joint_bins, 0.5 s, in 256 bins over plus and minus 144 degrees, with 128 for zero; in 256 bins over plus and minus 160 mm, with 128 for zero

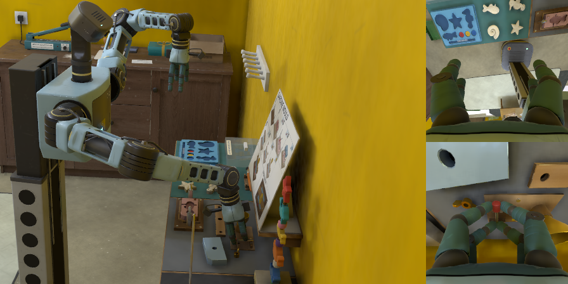R joints 88 30 -111 76 -98 56 134, 601 -157 33, 27 4 -96, -13 99 0, 9, tips 19 -13 130, 19 12 131, -19 5 128, -19 -7 128. L joints 11 123 22 122 -44 97 -52, 316 291 371, 0 0 -100, 0 -100 0, 112, tips 19 66 131, 19 -66 131, -19 -66 131, -19 66 131. Torso joints 667. Base. Camera 639 -1681 1011, -8 91 -40, 99 12 6

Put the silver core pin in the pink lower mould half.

136 132 128 145 127 135 140 0 128 128 128 128 128 128 128 128 128 128 129 128 128 128 128 128 128 128 128 255 128 128 128 128 128 128 128 128 128 128 128 128 128 128 128 128
